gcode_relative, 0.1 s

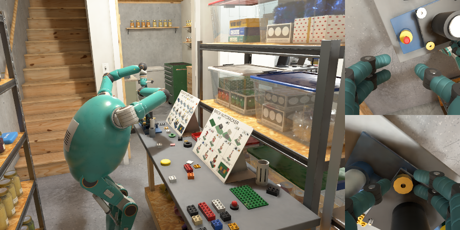R 361 190 74, 0 0 -100, -44 90 0, 30, tips 0 -24 145, 12 23 146, -12 23 146. L 441 347 242, -1 0 -100, -58 -81 0, 31, tips 0 25 145, 12 -23 147, -12 -23 147. Base. Camera -397 -1631 683, 47 84 -27, 87 -49 -3

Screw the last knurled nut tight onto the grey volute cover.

T1 G91 G1 X1.2 Y0.9 Z7.1
T2 G91 G1 X0.4 Y-2.2 Z9.0 A0.0 B0.0 C-1.0 S31.7
